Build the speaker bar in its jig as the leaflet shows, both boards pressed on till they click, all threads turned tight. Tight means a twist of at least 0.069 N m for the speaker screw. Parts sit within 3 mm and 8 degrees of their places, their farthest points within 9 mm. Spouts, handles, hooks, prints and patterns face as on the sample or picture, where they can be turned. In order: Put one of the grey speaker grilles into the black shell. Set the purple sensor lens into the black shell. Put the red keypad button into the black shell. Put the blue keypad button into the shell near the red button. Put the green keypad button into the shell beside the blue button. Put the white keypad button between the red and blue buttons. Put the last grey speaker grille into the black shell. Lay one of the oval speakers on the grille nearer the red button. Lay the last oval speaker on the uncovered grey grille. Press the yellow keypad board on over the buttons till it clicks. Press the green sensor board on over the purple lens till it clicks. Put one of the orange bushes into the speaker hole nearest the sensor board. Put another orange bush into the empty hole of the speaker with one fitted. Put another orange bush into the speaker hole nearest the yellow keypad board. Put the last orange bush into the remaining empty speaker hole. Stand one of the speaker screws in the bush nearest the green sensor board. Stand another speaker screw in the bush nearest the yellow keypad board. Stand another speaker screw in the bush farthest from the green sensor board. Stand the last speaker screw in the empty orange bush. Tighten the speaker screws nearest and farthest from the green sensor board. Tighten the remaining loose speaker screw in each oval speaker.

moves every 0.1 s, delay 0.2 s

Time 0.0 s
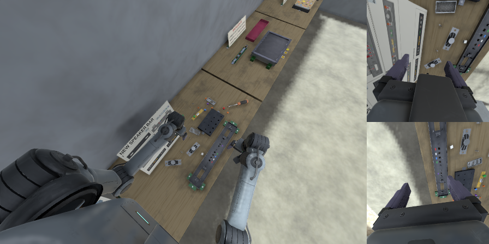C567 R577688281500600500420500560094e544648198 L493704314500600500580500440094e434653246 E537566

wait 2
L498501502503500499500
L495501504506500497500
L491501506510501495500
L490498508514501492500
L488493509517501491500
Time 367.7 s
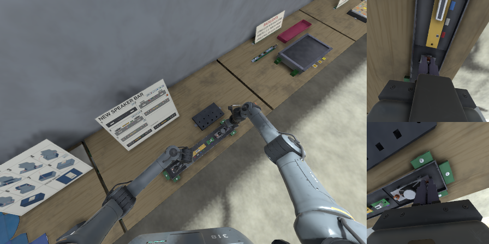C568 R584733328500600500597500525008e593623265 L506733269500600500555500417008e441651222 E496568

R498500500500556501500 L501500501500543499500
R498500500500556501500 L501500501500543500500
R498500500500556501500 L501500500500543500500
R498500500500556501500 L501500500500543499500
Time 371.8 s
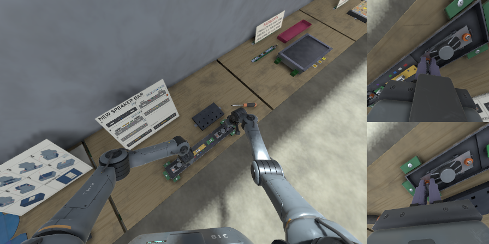C568 R584733328500600500408500462013e584641248 L506733269500600500401500510013e439633254 E496568

R500500500499446500500 L500500500500458501500
R500500500499445501500 L500501500500457501500
R500500500500445501500 L501501500501458500500
R500500500500445500500 L500500500500458500500
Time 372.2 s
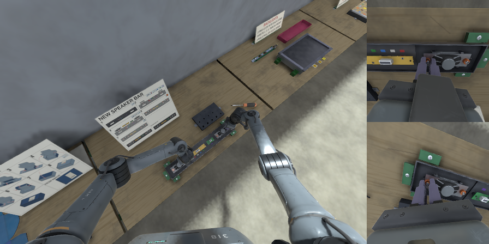C568 R584733327501600500467500406013e590635254 L506733269500600499415500448013e438638247 E496568

R499500500500445500500 L500500499500458500500
R500499501500445500500 L500500500500458500500
R500500500500444500500 L500500500500458500500
R500500500500444500500 L500500500500458500500
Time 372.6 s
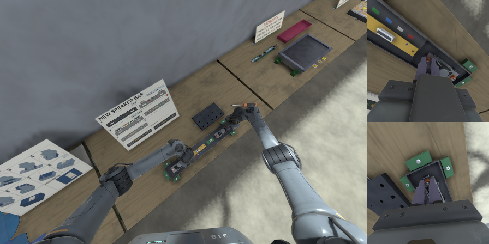C568 R584733328500600500549500413013e592630259 L506733269500600500463500407013e438643239 E496568

R500500500500445500500 L501500500500458500500
R500500500500445500500 L501500500500458500500
R500500500500445500500 L500500500500458501500
R500500500500445500500 L500500500501458501500
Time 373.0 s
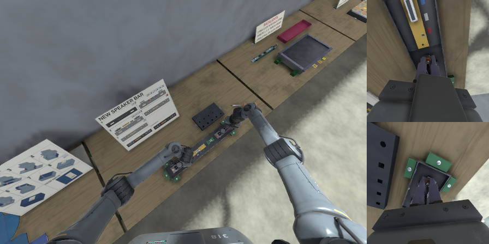C568 R584733327500600500598500479013e593625263 L506733269500600499527499404013e439648229 E496568

R500500500500445500500 L501500500501458500500
R500499500500444500500 L500500500500458500500
R500500500500444500500 L500500500500458500500
R500500500500449500488 L501501500501461500487
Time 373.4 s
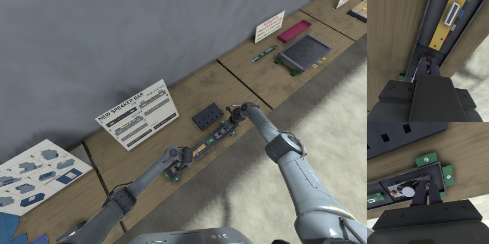C568 R584733327500600500581500559013e593622266 L506733269500600500580500440013e442652219 E496568

R499500500500468500500 L500501500501476500500
hold
L500501500500500500500
hold
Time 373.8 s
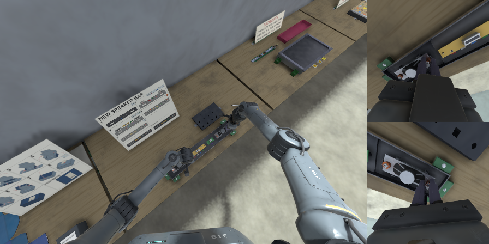C568 R584733327500600500526500597013e594619269 L506733269500600500599500487013e444653212 E496568

R500500500500500500500 L500501500
hold
hold
R499500500500525500500e499506496 L500501500500518500500
R499500500500549500500 L500501500500536500500
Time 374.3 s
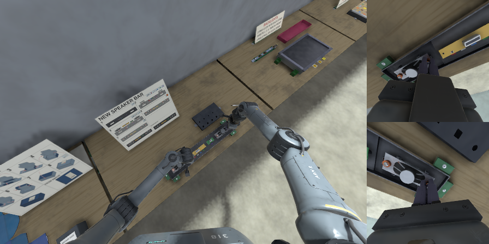C568 R584733327500600500522500597008e594619269 L506733269500600500599500490008e444653212 E496568

R499500500500557501500 L500501500500543500500
R499500500500558501500 L500501500500543500500
R499501499500559500500 L500501500500543500500
R499501499500559500500 L500501500500543500500e494492526
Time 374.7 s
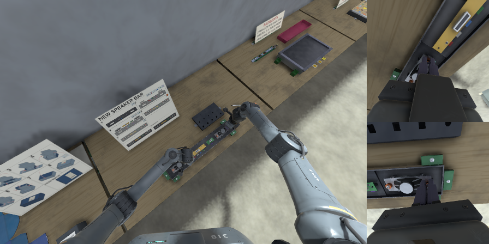C568 R584733328500600500579500561008e593622267 L506733269500600500583500444008e442652217 E496568

R499501499500559501500 L500501500500543500500
R498501500500558501500 L500501501500544500500
R498501500500559501500 L500501501500544500500
R498501499500559501500e498512490 L500501500500543500500
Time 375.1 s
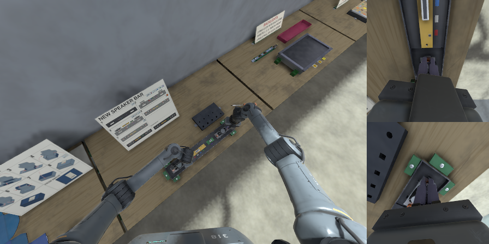C568 R584733328500600500597500476008e593625264 L506733269500600500533500406008e440649227 E496568

R498501499500559501500 L500501500500543500500
R498501500500559501500 L500501500500543500500
R498501500500559501500 L500501501500543500500
R499501501500558500500 L499501501500543500500
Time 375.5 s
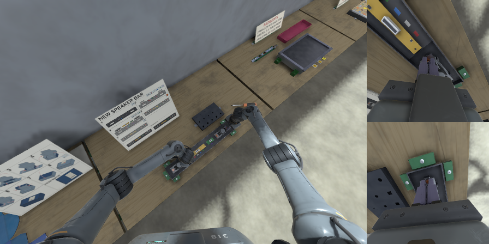C568 R582732333500600500544500410007e590628265 L504732274500600500470500404008e436643241 E496568

R499501500500558500500e492514487 L499501501500543500500
R499501500500559500500 L499501501500543500500
R500501500500559501500 L499501501500543500500
R500501500500559501500 L499501501500543500500
